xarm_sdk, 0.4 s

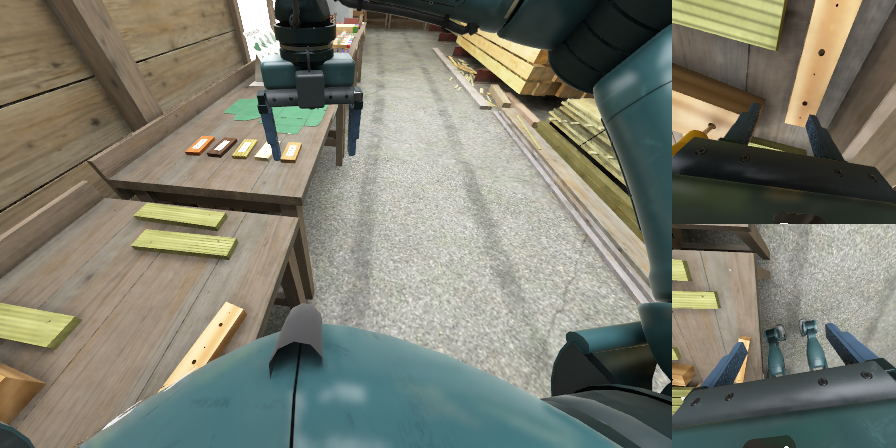R 444 -16 317, 0 0 -100, 0 -100 0, 110. L 245 749 69, 2 -9 -100, 25 96 -8, 65. Base. Camera 108 -10 500, 67 -8 -73, -12 -99 0
right.set_servo_cartesian([443.9, -16.4, 316.9, -180.0, -0.1, 0.0])
right.set_gripper_position(850)
left.set_servo_cartesian([244.6, 748.9, 68.7, -175.5, 2.5, 165.5])
left.set_gripper_position(502)
base.move(0.0, 0.0, 0.0)

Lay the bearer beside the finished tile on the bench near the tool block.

right.set_servo_cartesian([444.2, -16.6, 316.8, -180.0, 0.0, 0.0])
left.set_servo_cartesian([279.1, 721.2, 68.8, -173.0, 4.0, 164.5])
left.set_gripper_position(505)
base.move(0.1, -0.1, 0.0)
